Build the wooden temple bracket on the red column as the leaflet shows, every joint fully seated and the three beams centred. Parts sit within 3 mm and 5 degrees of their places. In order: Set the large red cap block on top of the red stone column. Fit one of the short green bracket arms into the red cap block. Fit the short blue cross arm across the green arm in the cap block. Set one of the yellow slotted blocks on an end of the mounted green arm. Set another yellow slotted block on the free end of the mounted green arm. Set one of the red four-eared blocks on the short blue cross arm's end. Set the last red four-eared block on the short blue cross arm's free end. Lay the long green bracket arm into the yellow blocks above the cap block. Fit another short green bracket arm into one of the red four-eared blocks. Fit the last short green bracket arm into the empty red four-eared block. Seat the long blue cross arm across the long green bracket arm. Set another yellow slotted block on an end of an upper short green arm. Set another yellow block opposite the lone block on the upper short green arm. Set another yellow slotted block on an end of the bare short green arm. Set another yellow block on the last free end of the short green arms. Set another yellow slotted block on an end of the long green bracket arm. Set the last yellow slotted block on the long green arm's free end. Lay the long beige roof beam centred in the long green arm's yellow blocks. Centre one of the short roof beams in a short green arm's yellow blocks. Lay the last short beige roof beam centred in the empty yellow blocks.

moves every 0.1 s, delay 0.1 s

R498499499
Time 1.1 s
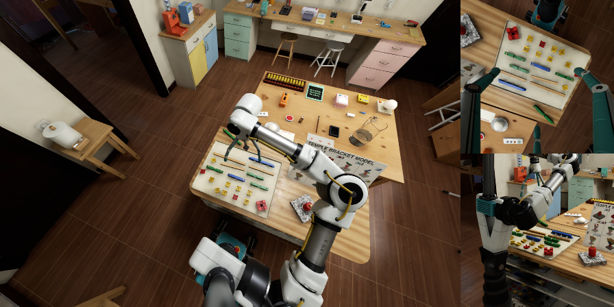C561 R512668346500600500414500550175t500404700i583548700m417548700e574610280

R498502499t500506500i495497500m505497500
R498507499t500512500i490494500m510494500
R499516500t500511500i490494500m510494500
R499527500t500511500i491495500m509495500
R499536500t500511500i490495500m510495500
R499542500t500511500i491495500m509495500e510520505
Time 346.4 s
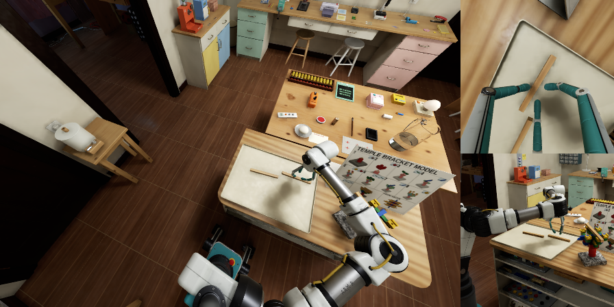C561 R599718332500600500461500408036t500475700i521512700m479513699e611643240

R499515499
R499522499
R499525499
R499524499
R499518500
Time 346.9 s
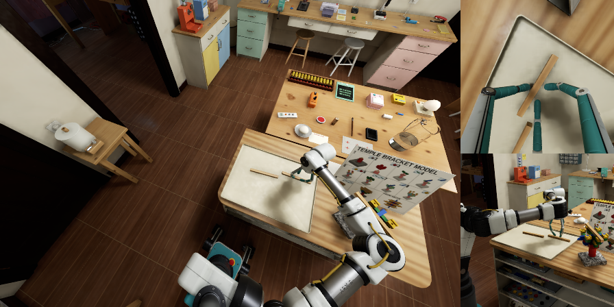C561 R599724332500600500461500408036t500475700i521512700m479513699e611646240

R499511500
R498505500
hold
hold
Rt500503500i497498500m502498500
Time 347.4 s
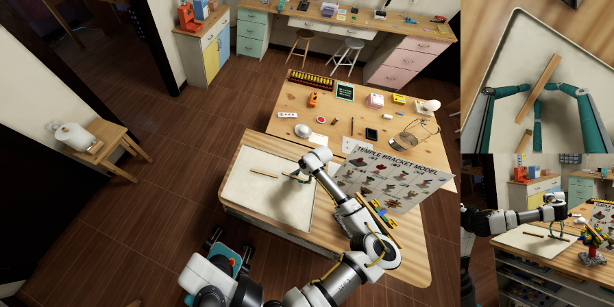C561 R599729332500600500461500408036t500475700i521512700m479513699e611649240

R499499499t500505500i495497500m504497500
Rt500505500i495497500
Rt500505500i495497500m504498500
Rt500505500i495497500m504498500
Rt500501500i495497500m504498500
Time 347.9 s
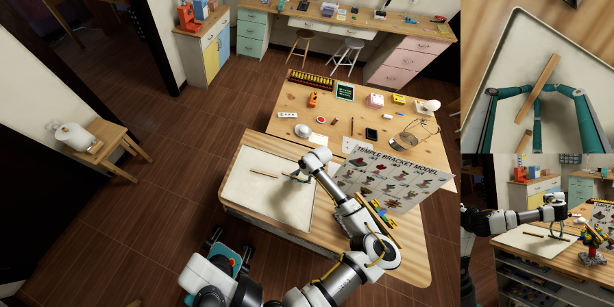C561 R599729332500600500461500408023t500482700i515509700m484509699e611649240

Ri500500499m504497500
Rm504497500
Rm504497500
Rm505496499
Rm505496499
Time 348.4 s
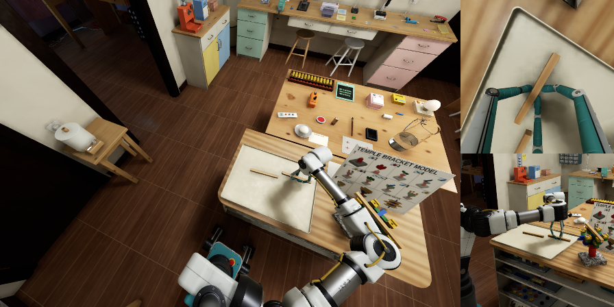C561 R599729332500600500461500408020t500481700i514509699m488508700e611649240

Rm505496499
Rm505496499
Rm505495499
hold
Rm504495499
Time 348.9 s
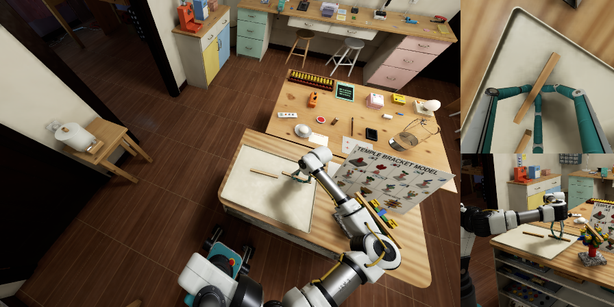C561 R599729332500600500461500408017t500480700i514509699m494506700e611649240

Rt500506498i496497499m504495498
Rt500510497i491494497m509492495
Rt500512496i489493496m512491494
Ri493496497
Ri496497498m507490496
Ri496496498m506489496
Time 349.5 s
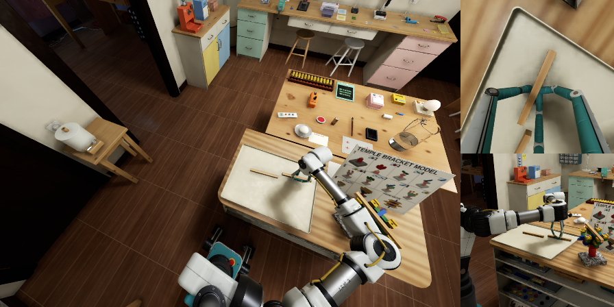C561 R599729331500600500461500408011t500482699i509506697m499506699e611649240

hold
Rm505488496
hold
R499498500
R499495500
R499491500m504487496
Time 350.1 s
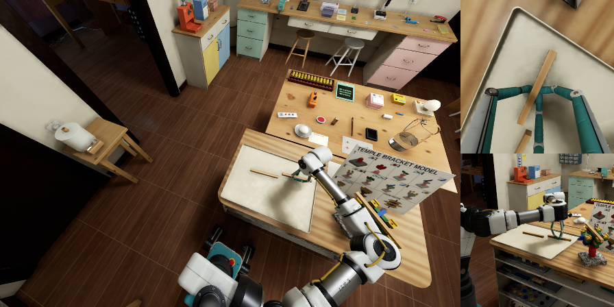C561 R599729332500600500461500408010t500482699i509506697m498506699e611649240

R498481500e499490500
R498472499
R498469499
R499471499
R499481500
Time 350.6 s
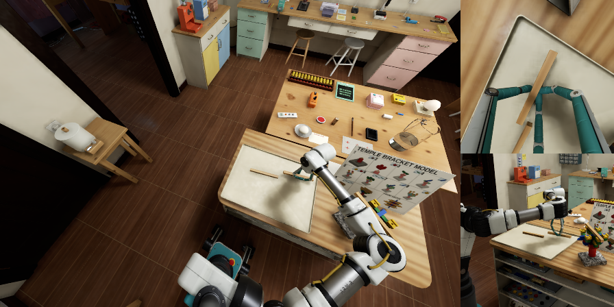C561 R599721331500600500461500408010t500481699i508505697m498505699e611645240

R499488500i497496499m504487496
hold
hold
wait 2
R500493497500501500500
R503485494500502500500
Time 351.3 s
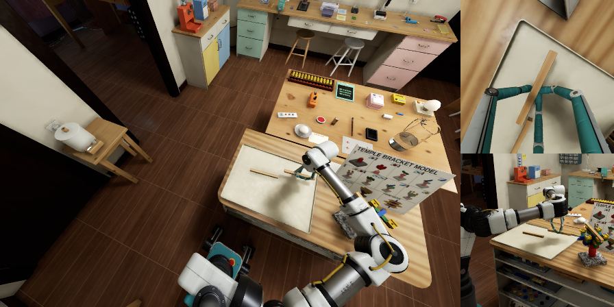C561 R599718331500600500461500408010t500481699i508505697m498505699e611643240

R507470488501505500500
R511456483501507500500t500512497i498496499m503487497e506481483
R514445478501508500500e507476479
R516438475500509500500e506474477
R517435473500510499500e505474477
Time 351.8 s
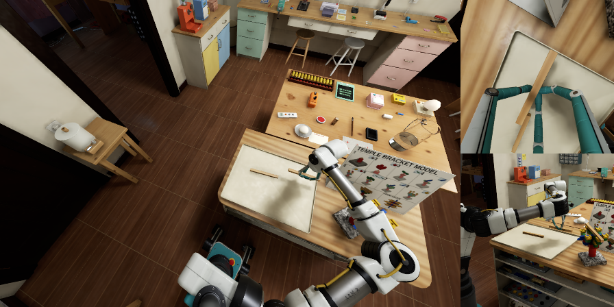C561 R602705326500600501455501411010t500481700i508505697m497505699e613636233

R518434472500510499500e504475478
R519438469500511499500e504476476
R522445466500512499500
R527459459500515500500t500513496i499496499
R532472453500517499500
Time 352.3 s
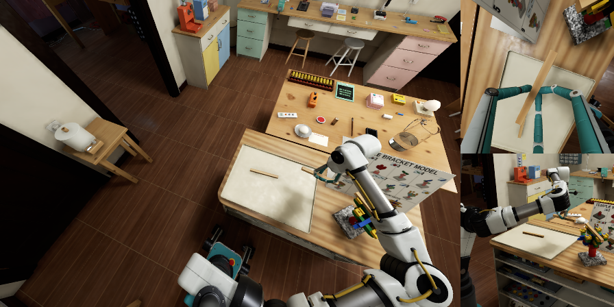C561 R610682315501600501442502418010t500481700i508505698m497505699e615627222

R536484446500520499500
R540492443500521499500e514506448
R541496441501522499500e512509446
R541498440501522499500e511510445
R541499440500522498500e507513446
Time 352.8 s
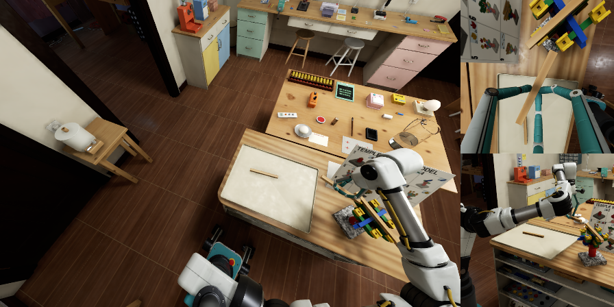C561 R625677295503600502423503436010t500481700i509505698m498505699e620629202

R541499440500522498500e506515450
R540499442500522498500e503514452
R538500444500521499500
R532505452500518499500i500495499m503488496
R524509462500514499500
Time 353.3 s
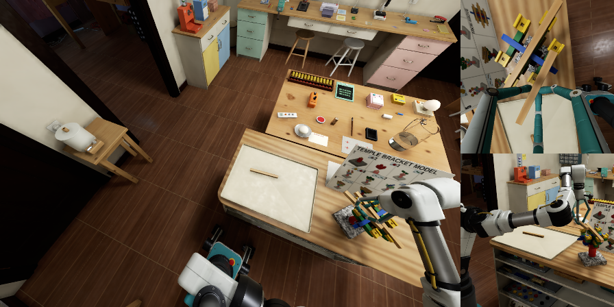C561 R641677273505600502408505461010t500481700i509505698m498505699e621634184

R515512476
R507511487
R502508495499502499500
hold
hold
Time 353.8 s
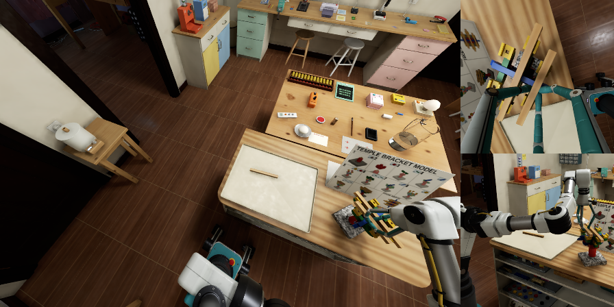C561 R646681265506600501405506470010t500481700i509504698m498505698e621637179

R498499500500500500500
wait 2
R499499500
R499500500499501500500
R498501500
R498502500
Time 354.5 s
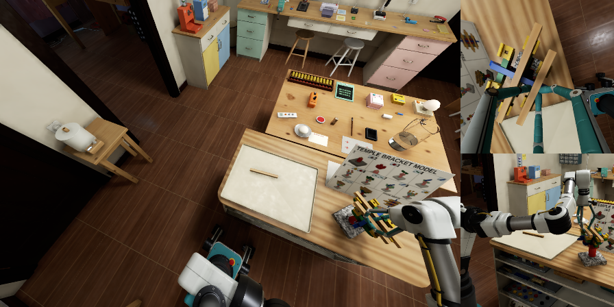C561 R646682265506600501405506471010t500481700i509504698m498505698e621638180

R498502500
R498502499
R498502499
R498503499
R498503500
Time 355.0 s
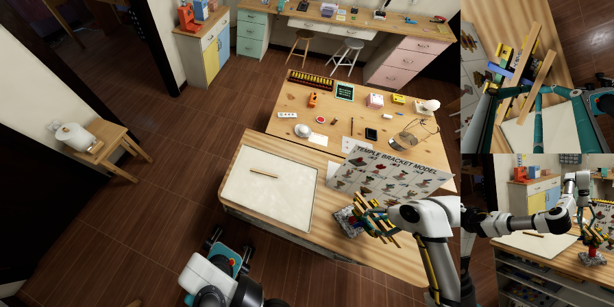C561 R646684265506600500404505471010t500481700i509504698m498505698e621638179

hold
R499501500m502489497
hold
hold
hold
